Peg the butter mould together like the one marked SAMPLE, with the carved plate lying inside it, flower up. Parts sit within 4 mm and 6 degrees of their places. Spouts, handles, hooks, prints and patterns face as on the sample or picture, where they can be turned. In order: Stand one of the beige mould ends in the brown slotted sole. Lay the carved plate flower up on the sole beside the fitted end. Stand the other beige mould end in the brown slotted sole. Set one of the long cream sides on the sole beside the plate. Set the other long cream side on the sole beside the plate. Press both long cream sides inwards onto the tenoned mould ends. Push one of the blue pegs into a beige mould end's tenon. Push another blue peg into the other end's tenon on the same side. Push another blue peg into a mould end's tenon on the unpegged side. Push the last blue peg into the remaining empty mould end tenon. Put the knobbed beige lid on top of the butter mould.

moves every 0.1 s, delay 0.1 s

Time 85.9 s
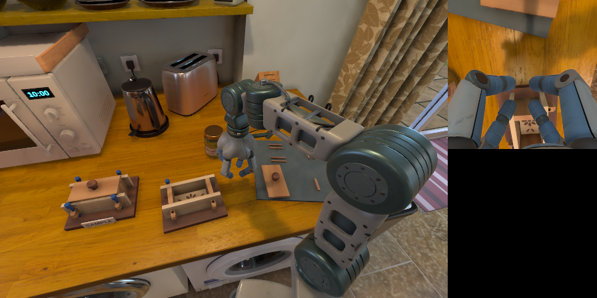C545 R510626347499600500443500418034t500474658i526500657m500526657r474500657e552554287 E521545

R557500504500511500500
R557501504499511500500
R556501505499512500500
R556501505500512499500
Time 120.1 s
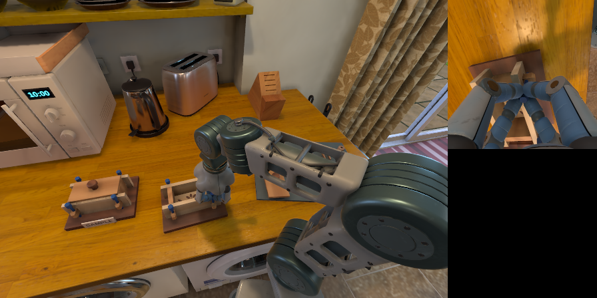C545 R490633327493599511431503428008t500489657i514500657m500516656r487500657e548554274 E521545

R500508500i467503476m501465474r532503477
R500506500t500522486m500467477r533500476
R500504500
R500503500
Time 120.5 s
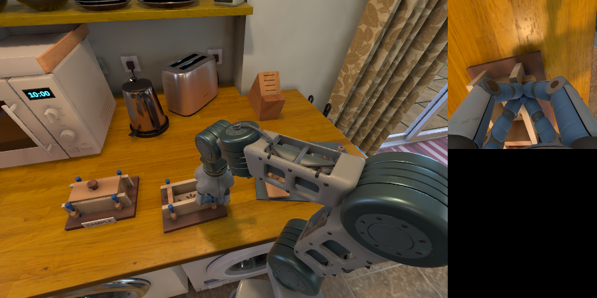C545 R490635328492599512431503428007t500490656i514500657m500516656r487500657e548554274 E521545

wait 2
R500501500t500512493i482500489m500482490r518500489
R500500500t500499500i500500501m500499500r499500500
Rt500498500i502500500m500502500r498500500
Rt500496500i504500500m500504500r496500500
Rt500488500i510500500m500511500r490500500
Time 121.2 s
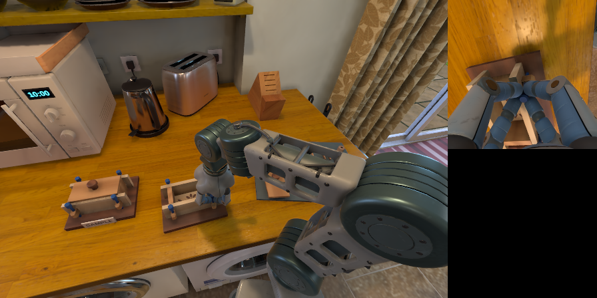C545 R490635327493599511431503428012t500487657i516500657m500518657r484500657e548554274 E521545

R500499500t500482499i520500499m500521499r480500499
R500494500t500477500i515500500m500515500r485500500
R501488500t500485500i509500500m500506500
R503484501t500496501
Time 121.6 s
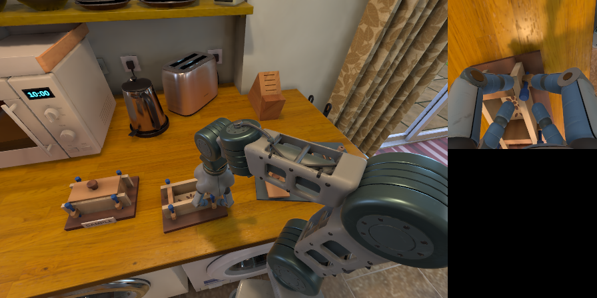C545 R490633327493599511431503428049t500467656i532500657m500535657r468500657e548554274 E521545

R506482504t500502501
R516486508499500499500
R527491513499500498500t500502500
R537497518499500497500t500501500
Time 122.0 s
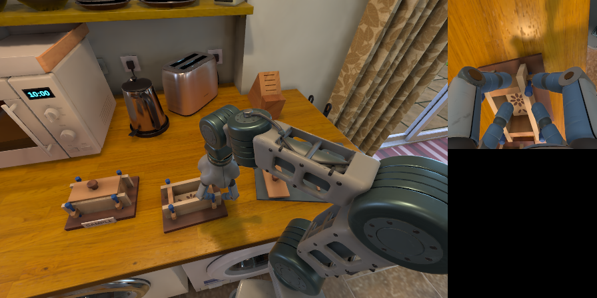C545 R495627330493599511431503428048t500466657i533500657m500533657r467500657e550554273 E521545

R544502522498500497500
R546506523497500497500
R547508523497499498500
R546509522497499498500
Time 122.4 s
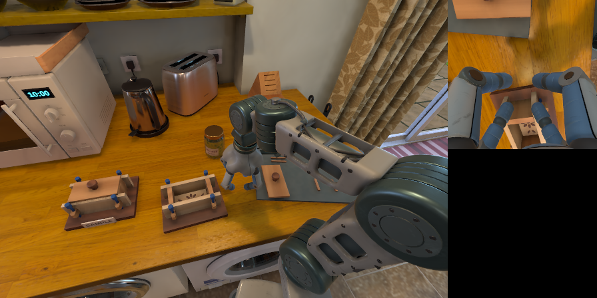C545 R513628338497600507431503427047t500467657i533500657m500533657r467500657e553554273 E521545

R546510522497500498500
R546512523498500498500
R545512523498500499500
R543513520498500499500
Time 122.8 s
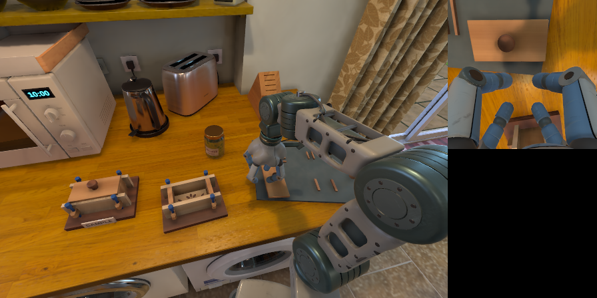C545 R532633348499600503432502427047t500467657i533500657m500533657r467500657e556553278 E521545

R538514518498500499500
R526513513
R514511508
R506506503500500499500
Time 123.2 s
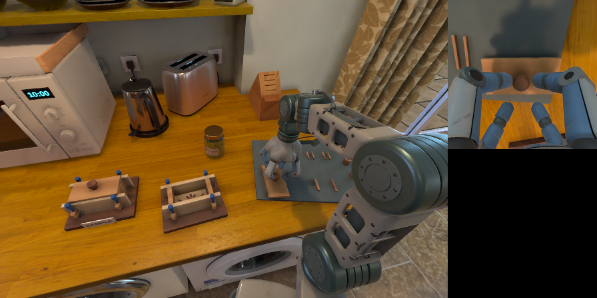C545 R546638354500600500432500426047t500467657i533500657m500533657r467500657e559553285 E521545

hold
R500500500500500500500
hold
hold
R498506499t500505500i496500500m500496500r504500500
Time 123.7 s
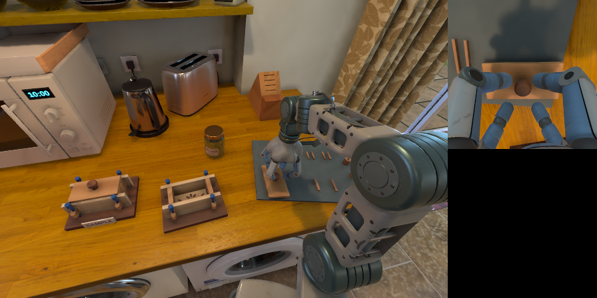C545 R547639355500600500432500426047t500467657i533500657m500533657r467500657e559554287 E521545

R497513499
R498516500i496500500
R500516500t500505500i496500500m500496500r504500500
R501510500t500505500i496500500r504500500
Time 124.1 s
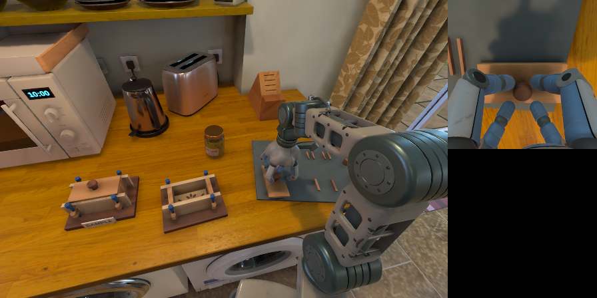C545 R546645355500600500432500426038t500472657i529500657m500530657r471500657e559554288 E521545

Ri496500500m500496500
Rt500505500i496500500m500496500r504500500
Rt500505500i496500500r504500500
Rt500505500i496500500m500496500
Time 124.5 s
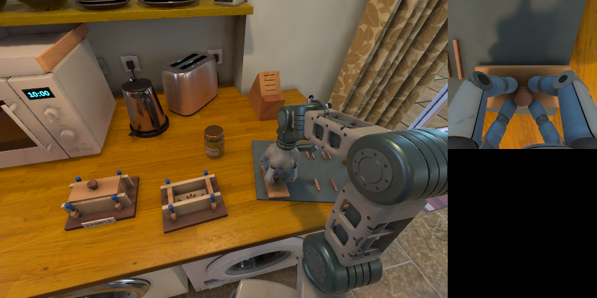C545 R546646355500600500432500426029t500478658i525500657m500525657r475500657e559554289 E521545

Rt500499500i501500500m500496500r504500500
Ri501500500m500501500r504500500
R500499500t500501499i499500500m500499500r499500500
R500495500t500512495i485500494m500486494r512500494
R499489500t500519491i474500487m500475487r523500487
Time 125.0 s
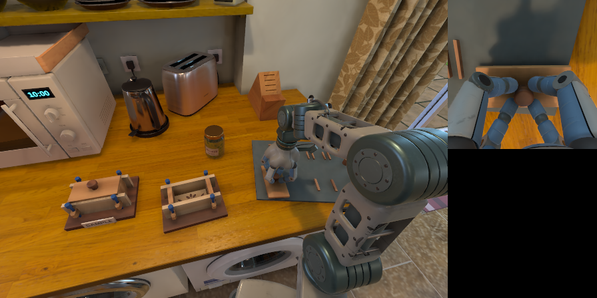C545 R546646355500600500432500426027t500478658i524500658m500525658r478500657e559554289 E521545

R493481498500502500500t500518491i473500486m500474486r525500486
R486476496500505500500i474500485
R475474493500511500500t500518490i473500484m500472484r525500485
R466475491500515500500t500520488i470500481m500469481r528500482
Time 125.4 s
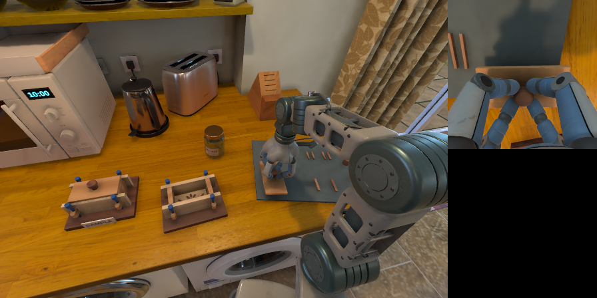C545 R542638353500600500428500430022t500481657i521500657m500523657r480500656e558553286 E521545

R462478490500518500500t500523487i467500479m500466479r531500480
R463482490499519500500t500523487i466500478m500465478r532500479
R464485490499519500500
R465487490500518500500
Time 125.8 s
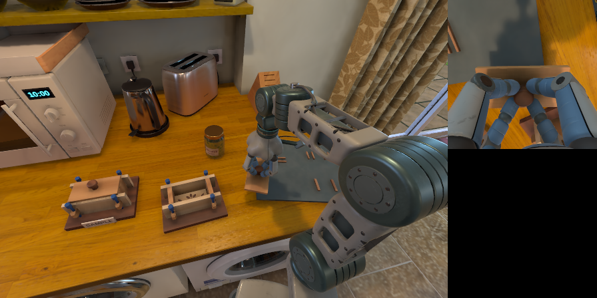C545 R527629349500600500413500451022t500481656i521500657m500522657r480500656e553553283 E521545

R465488490500518500500
R466489491500519501500
R467490491500519501500
R467490491500518500500
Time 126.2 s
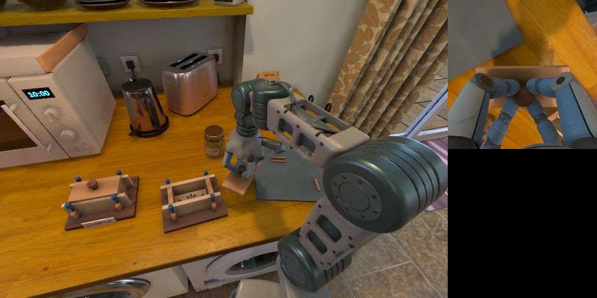C545 R512624345500600500403500477022t500481656i521500657m500522657r480500656e547553282 E521545

R466490491499518500500
R466492491499519500500
R466493491500519500500
R466493490500519501500
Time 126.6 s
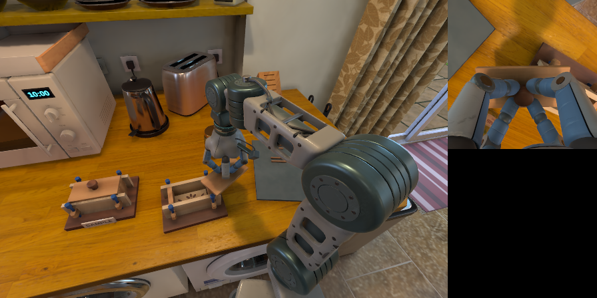C545 R498621342501600500400501504022t500481656i521500657m500522657r480500656e539553282 E521545

R465494490500519501500
R464496490500518500500
R463499490500518500500
R464503490500517500500
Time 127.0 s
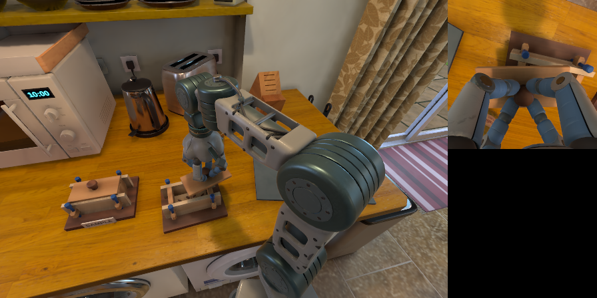C545 R481619337500600500406500534022t500481656i521500657m500522657r480500656e529553283 E521545

R471508492500514501500
R478513494500510501500
R488515496i466501477m499465477r531501480
R495514498500502500500
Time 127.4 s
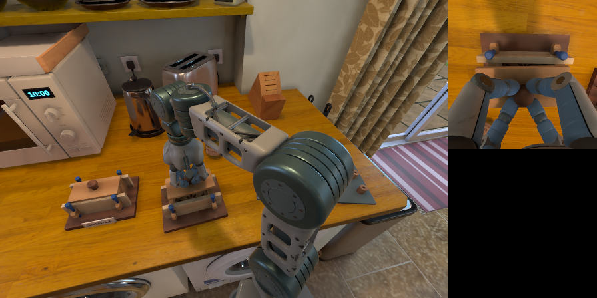C545 R471623334500600500412500547022t500481656i521500657m500522657r480500656e523554284 E521545

R499508500
R500503500
hold
hold
